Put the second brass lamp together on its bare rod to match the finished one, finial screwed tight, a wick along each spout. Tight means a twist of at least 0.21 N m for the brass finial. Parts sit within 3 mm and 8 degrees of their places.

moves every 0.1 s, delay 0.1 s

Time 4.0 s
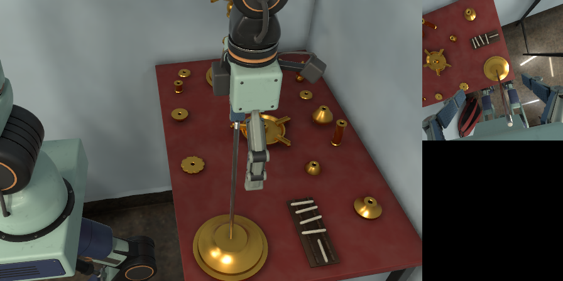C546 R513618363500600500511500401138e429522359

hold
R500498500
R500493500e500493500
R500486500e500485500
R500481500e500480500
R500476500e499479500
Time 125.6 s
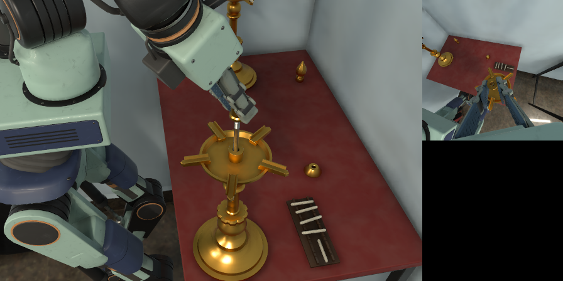C546 R509592357539586532564500423022e438487396

R500526500
R500530500
R500526500
R500517500499500500518
R500508500
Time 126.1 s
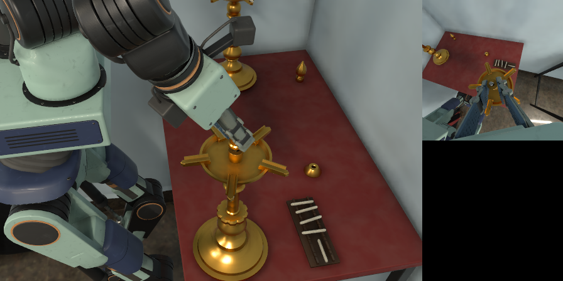C546 R509604357539586532564500423022e443488390

R500503500
hold
hold
hold
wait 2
R500487500498501503500
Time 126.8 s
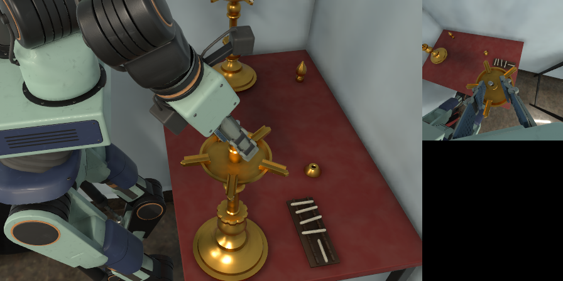C546 R509605357539587532564500423041e443488390

R502476502496502505500
R515481515495502506500
R530496529495502507525
R537511534494502508500
R534521534494501508500
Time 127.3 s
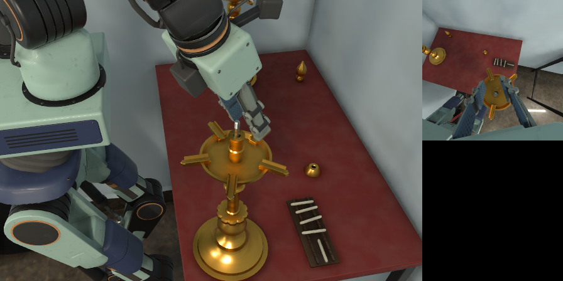C546 R518599365530593523561500421043e441487397

R531528533495501507500
R530532531495502506500
R528534529495502506500
R527536528495502505500
R526538527496502505500e543515493
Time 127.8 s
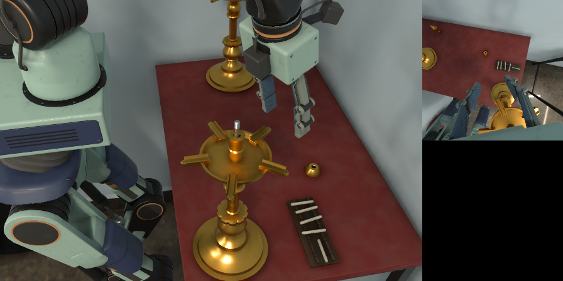C546 R536618383516598512559500419066e460491391

R525539526496502504500
R523541524497502504500
R522542523497502503500
R521544522497502503500
R519544521497501503500
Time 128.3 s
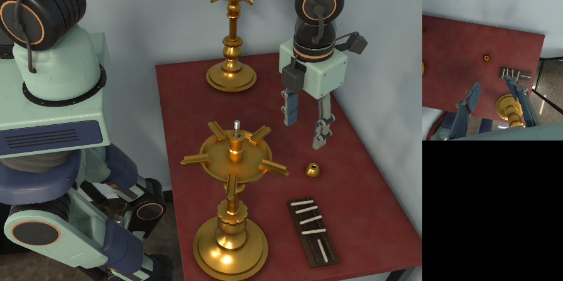C546 R548638396509599507557501418066e486504393

R519545520497501503500
R519546519497502503500
R517545518498502502500
R514542516498501502500
R510533510498501502500
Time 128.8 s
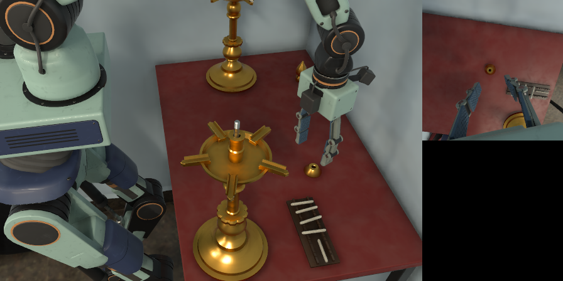C546 R558665407501600501554501416066e506523402

R506523506
R503511503499500500500
hold
R500500500
hold
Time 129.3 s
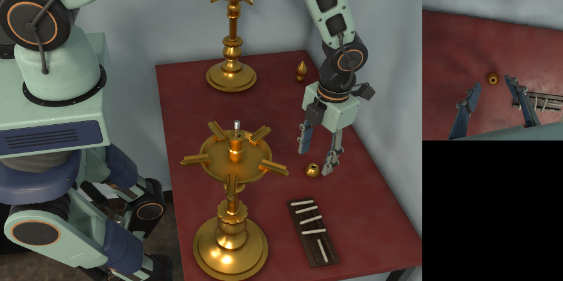C546 R560671409500600500554500416066e510529405

R500501499
R501509499
R501517499
R500518499
R499514499
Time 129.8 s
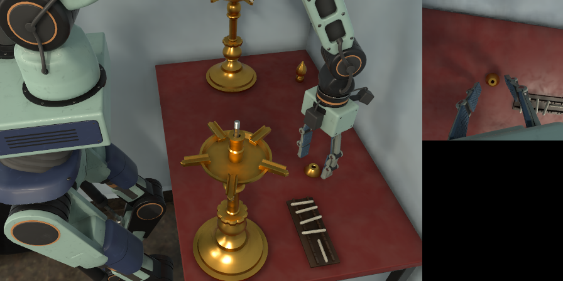C546 R560676408500600500554500416066e512533405

R500507500
hold
hold
hold
R500500500500500500460
hold
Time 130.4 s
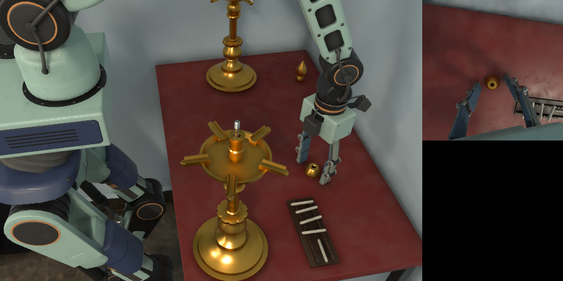C546 R560679408500600500554500416062e513534405

hold
hold
hold
hold
hold
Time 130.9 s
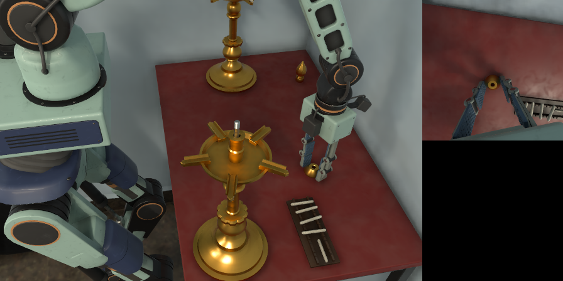C546 R560679408500600500554500416040e513534405

hold
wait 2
R497483497
R494465494500501500500
R490454490
R487453487
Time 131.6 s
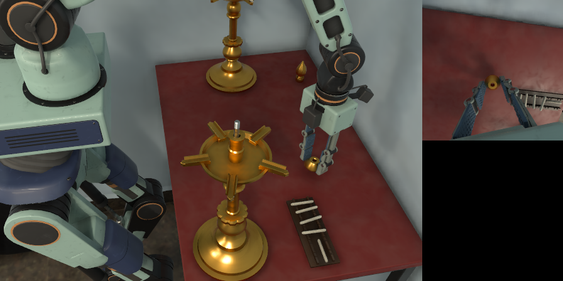C546 R557664405501600500553499415040e507524403

R486453484
R484453483500501501500
R483455483
R483455482
R482455481500501501500
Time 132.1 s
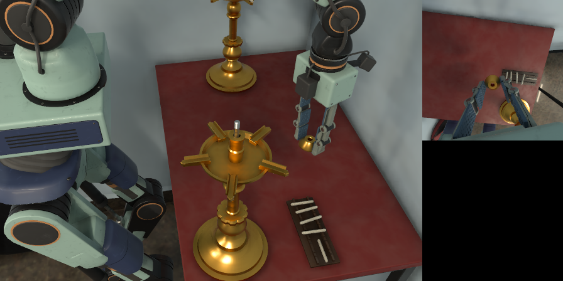C546 R548639396501600500552499415040e489506398

R481456481
R481455480
R481457480500501501500
R480458480
R479459479500501501500
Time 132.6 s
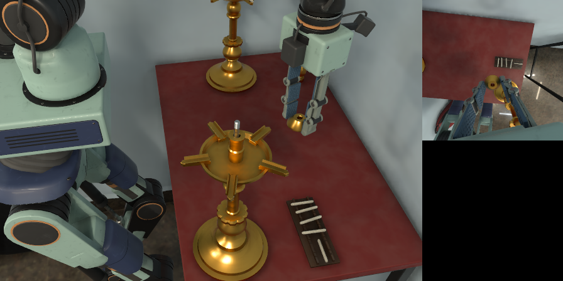C546 R537615385500600500551500414040e468494396

R478458477
R477460476500502500500
R476462474
R475465474500502501500
R474466473500502501500
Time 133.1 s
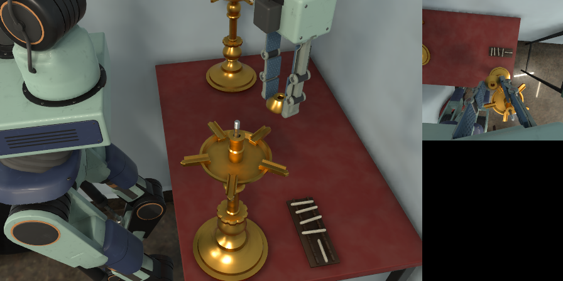C546 R523594371501600500548500412040e449488398

R473467472500502501500
R473468472500502501500
R476470474500502501500
R483478481500502501500
R490487488
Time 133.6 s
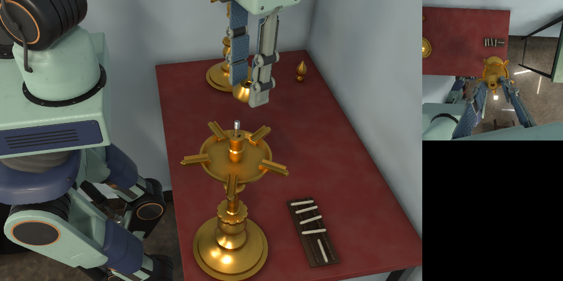C546 R511580359500600501545500411040e437487400

R495493493
R497496497
R499498499
R500499499
R500500500500501500500
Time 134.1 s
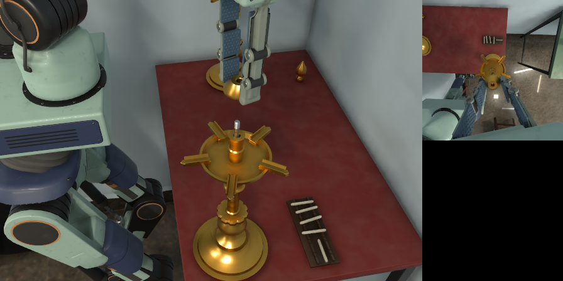C546 R510577357500600500545500411040e436487401

R500500500
hold
R500502500
R500515500
R500529500
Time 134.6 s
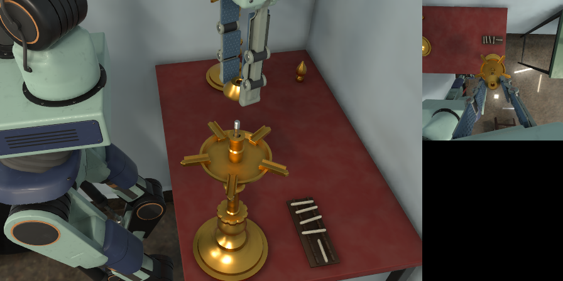C546 R510580357500600500544500410040e437487400

R500533500
R500527500
R499522501
R500518501
R500516500
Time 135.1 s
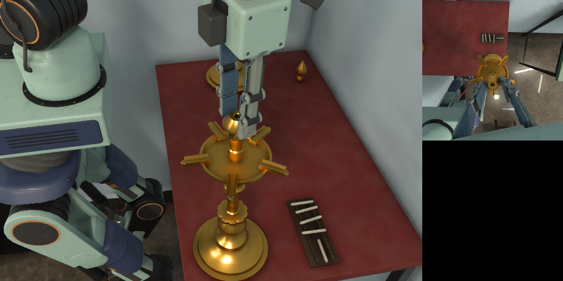C546 R510596358500600500544501410040e442487398

R500515500500500500517
R500509500
hold
R500500500
hold
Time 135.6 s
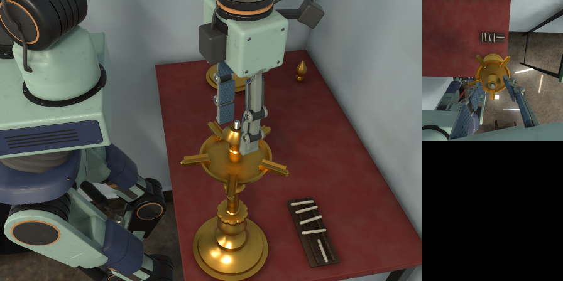C546 R510599358500600501544501410058e444487397

hold
R502483506500498500500
R506469514500496500500
R512472529499495500500
R517486541500494500500
R520499547500493500500
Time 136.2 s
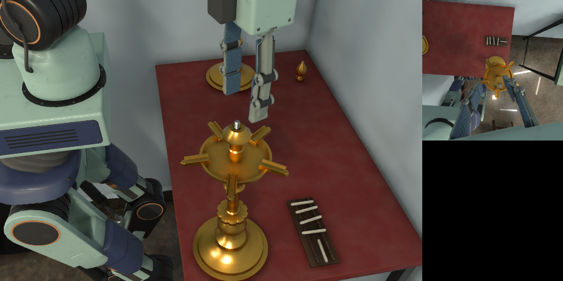C546 R516589372500600500552500414058e439487401

R520508548500494500500
R520514548500494501500
R520517546501494500500
R520520545501494500500
R519522545501494500500
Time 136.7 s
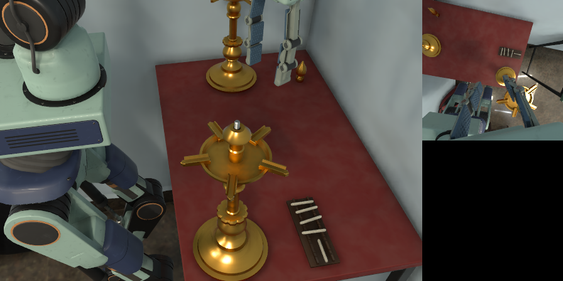C546 R526596394499600499560500420058e448488401

R519523544500494500500
R518523544500494499496
R518523544501494499500
R518523543501493500500
R518524543500491500500
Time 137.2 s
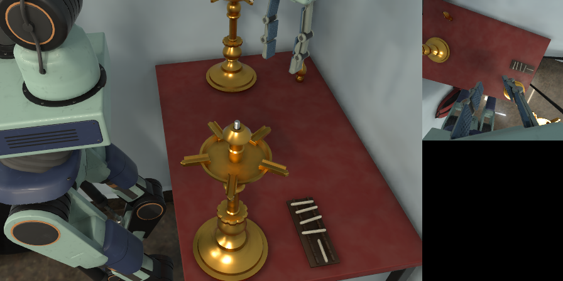C546 R536609418498600499569500428054e464492404

R517524544500489499500
R517524544501488499500
R517525544500487500500
R518525543500489500500
R517525543500490499500
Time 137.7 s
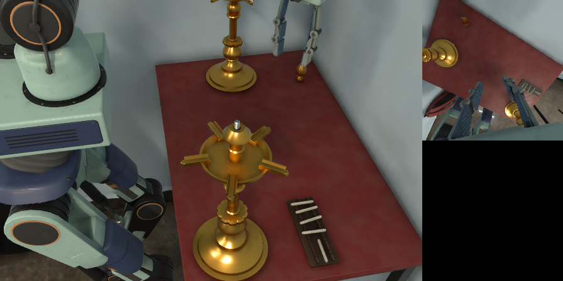C546 R547624445498600498584501446054e483502413

R517525543501491499500
R517526543501492499500
R516527543501492499500
R515526543501492499500
R516526543501492499500
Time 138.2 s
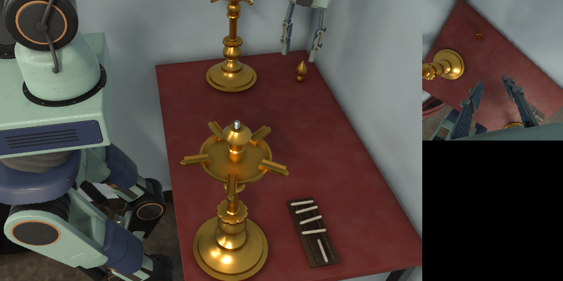C546 R556638468498600498592501460054e497517425

R516527543501493499500
R515528543501493499500
R515528542502493498500
R514529540502493498500
R513529536501493499500
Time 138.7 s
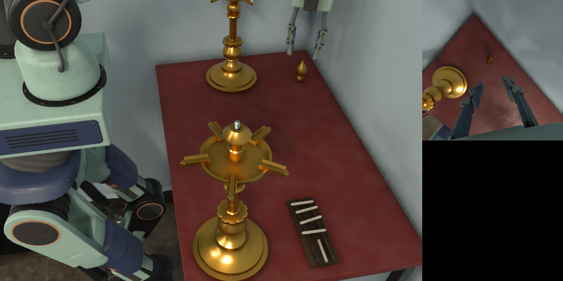C546 R563652489499600499596501471054e506538439

R510524526501494499500
R506518515501495499500
R503509505
hold
R501499500
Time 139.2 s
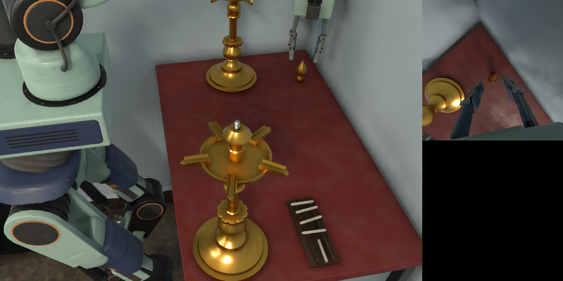C546 R566660497499600500598500478054e509549445

hold
R500502500
R500516500
R500530500
R500532500
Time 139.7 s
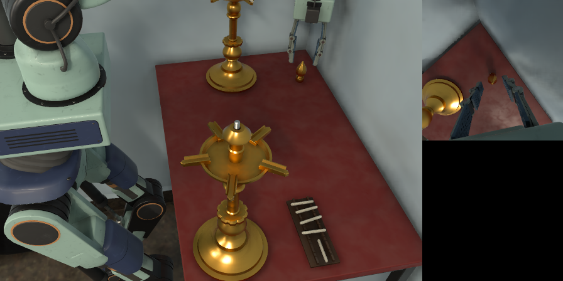C546 R566669497499600500598501478054e510554446

R500523500
R500512500
hold
hold
hold
R500500499500500500461
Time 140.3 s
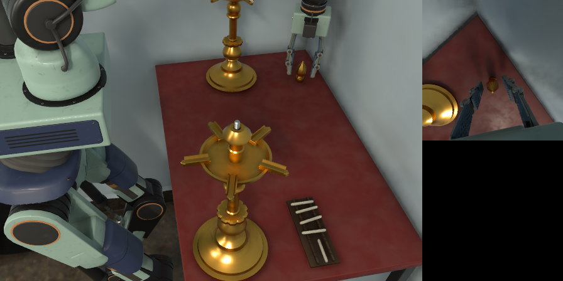C546 R566673497500600500598500478054e510558446

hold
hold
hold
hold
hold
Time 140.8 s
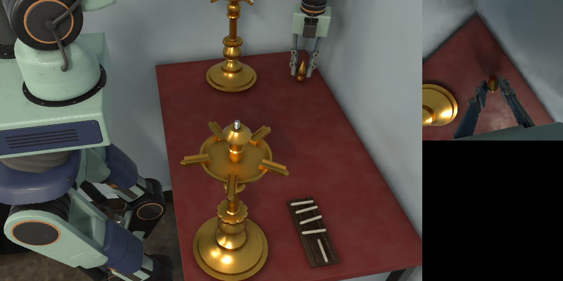C546 R566673497500600500598500478030e510558446

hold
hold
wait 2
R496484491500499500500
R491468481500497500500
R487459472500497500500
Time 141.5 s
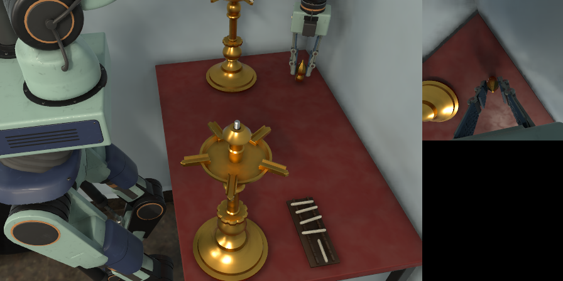C546 R563665491501600500598500481032e509549443

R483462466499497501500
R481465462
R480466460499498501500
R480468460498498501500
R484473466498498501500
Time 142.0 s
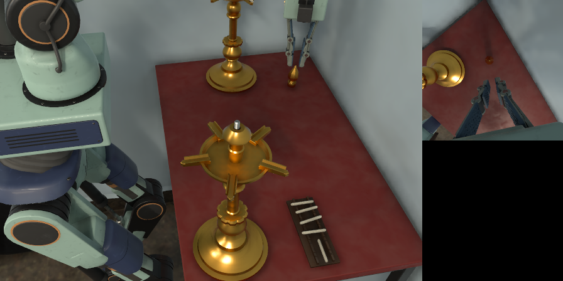C546 R554648473501600499599499484015e501523429

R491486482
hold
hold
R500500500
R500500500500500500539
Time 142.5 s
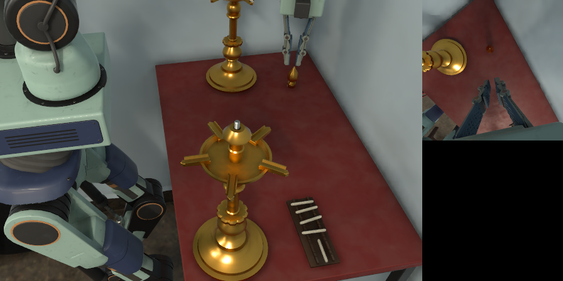C546 R552644468500600498599500485015e499519426

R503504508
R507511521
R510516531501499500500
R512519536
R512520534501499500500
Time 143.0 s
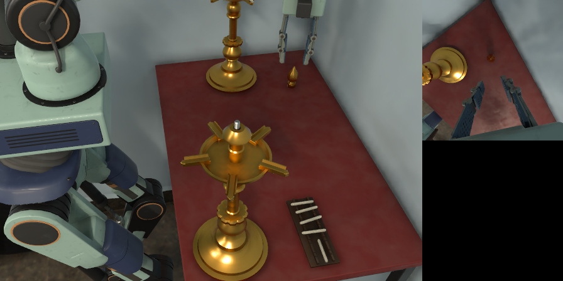C546 R556651482500600499599500486054e503528433

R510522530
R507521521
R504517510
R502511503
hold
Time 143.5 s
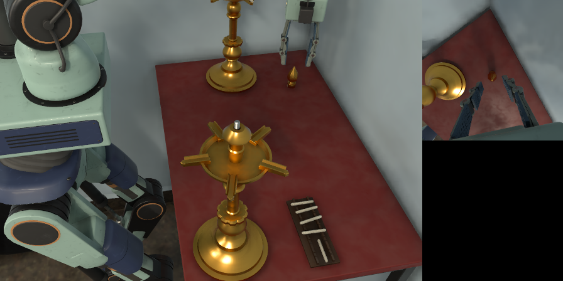C546 R559660490499600499599501487054e507540440

hold
hold
R500500500
R499504500
R499518501
R498531502
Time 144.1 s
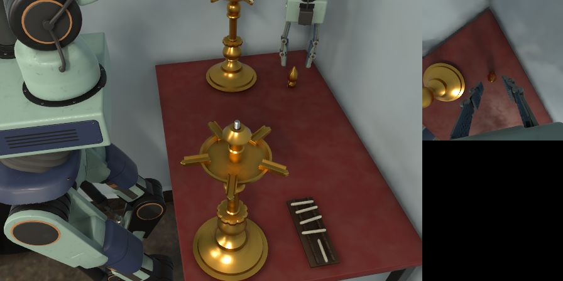C546 R559663490500600500599500487054e508542440

R499532502
R500523501
R500511500
hold
hold
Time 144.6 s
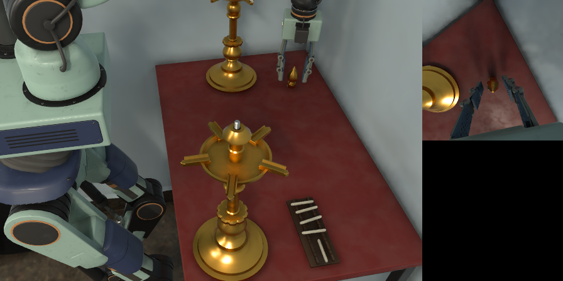C546 R559674490500600500599500487054e510548442

hold
R500500500500499500461
hold
hold
hold
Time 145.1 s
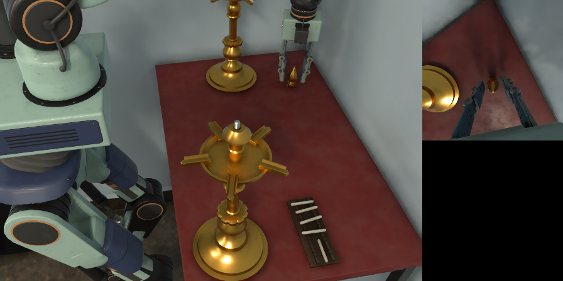C546 R559673490500600500599500488030e510548442

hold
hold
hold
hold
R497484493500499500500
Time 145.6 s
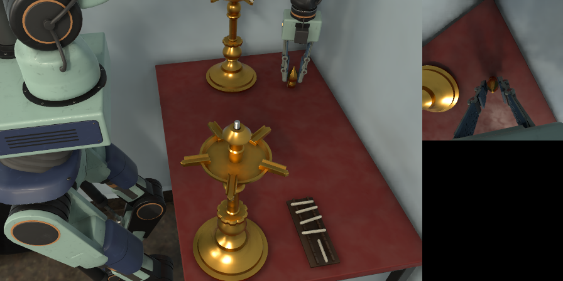C546 R558673490500600500599500488030e510548442

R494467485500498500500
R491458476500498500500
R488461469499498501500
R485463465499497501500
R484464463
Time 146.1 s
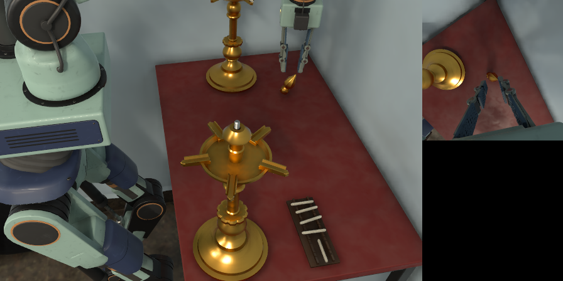C546 R553654477501600500600499492031e503527431

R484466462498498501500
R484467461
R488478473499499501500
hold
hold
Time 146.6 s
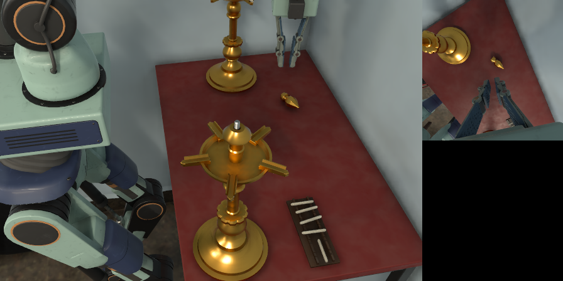C546 R546641462501600499600499494015e494513421

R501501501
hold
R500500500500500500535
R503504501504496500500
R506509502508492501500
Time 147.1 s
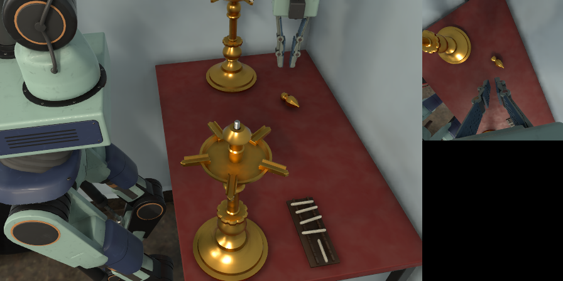C546 R547641462500600500600500496025e495513420

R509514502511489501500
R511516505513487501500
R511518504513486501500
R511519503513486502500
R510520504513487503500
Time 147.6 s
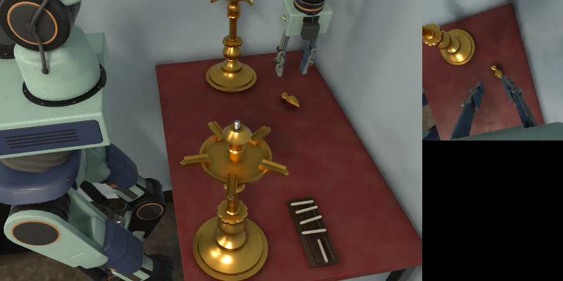C546 R553651464494597524597500523050e506524405

R509521503513488504500
R508520502514488504500
R506519501514488504500
R504519501513489505500
R502519502513489506500
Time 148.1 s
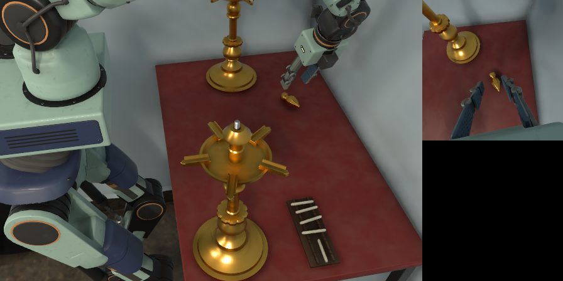C546 R556661465480588542591500542050e517546389

R501516502510492505500
R500513501506495503500
R499509500503498501500
R500506500502499501500
R500503500
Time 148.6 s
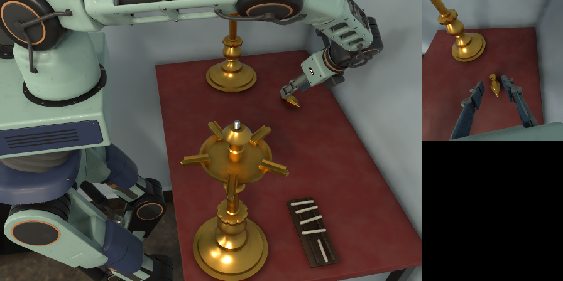C546 R556667465470582550586500551050e520560385

hold
hold
hold
R501513501
R501525502
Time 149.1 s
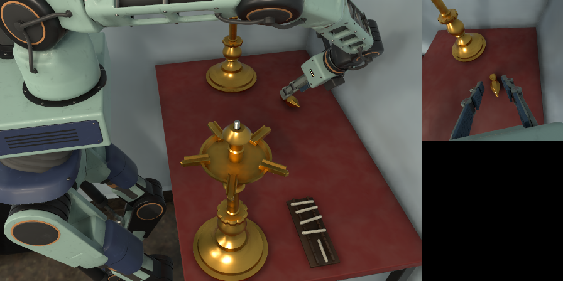C546 R557671466471582550586500551050e521562386

R500525502500499500500
R500518501
R500509500
R500503500
hold
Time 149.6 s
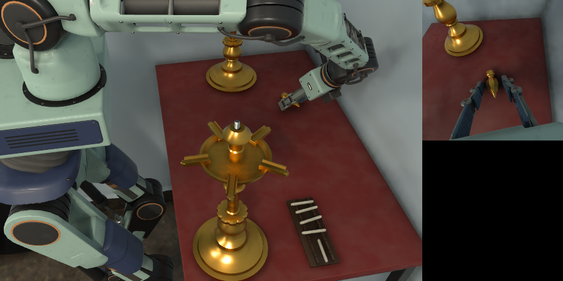C546 R557678466470582550586500552050e522568388

hold
R500500500500500500465
hold
hold
hold
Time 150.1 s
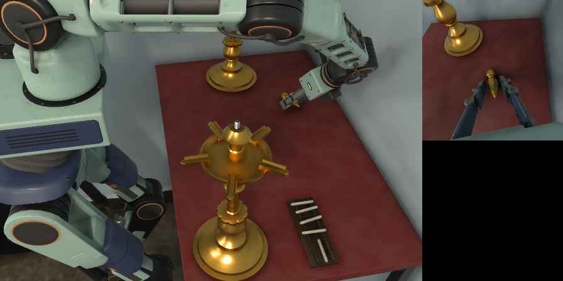C546 R557678466470582550586500552031e522568388

hold
hold
hold
hold
R500486498495504497500
R501474494489509494500
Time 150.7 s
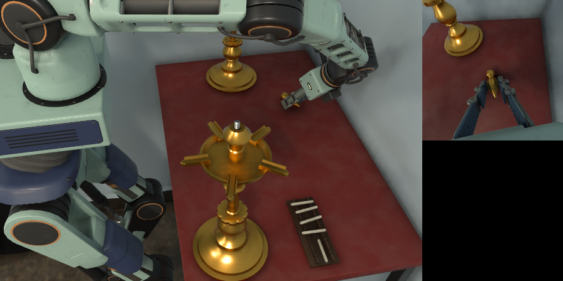C546 R557676466473583548587500550030e521564388

R502473489483512492500
R501480485480514492500
R501486482479515493500
R500489479479516493500
R499491476479516495500
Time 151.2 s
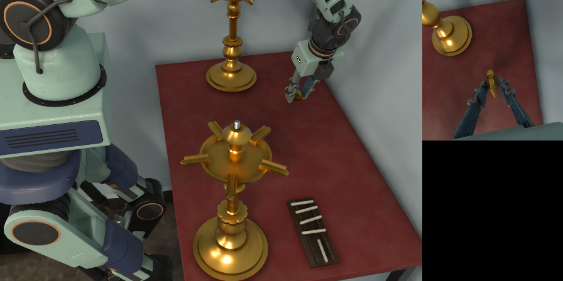C546 R557666457495598520597500524030e513534405

R497491473478516496500
R496492472477516498500
R495494472477517499500
R494496473477517500500
R492499473477516501500
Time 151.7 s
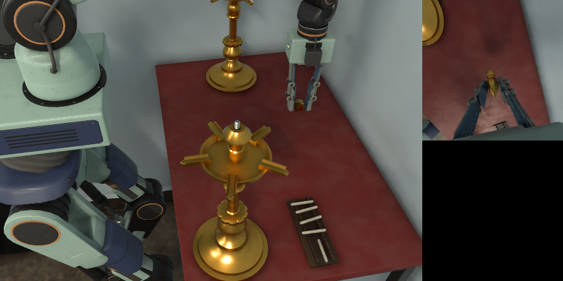C546 R554662443498598480600501493030e505528428

R490502474476515503500
R489504474477516505500
R488506475477516506500
R487508476479515506500
R488511480482512506500
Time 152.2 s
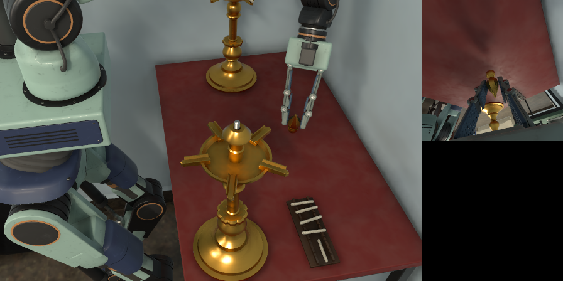C546 R549664430481583448594500466030e508544442

R491512485486510506500
R494511491490507505500
R497509496494505503500
R499506498
R499504499499501500500
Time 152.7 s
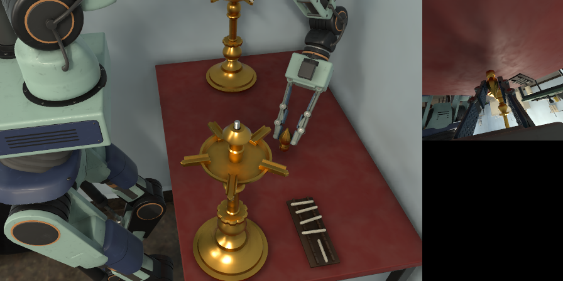C546 R545670424465569436588500452030e512560445

hold
hold
hold
R500500500500500501500
hold
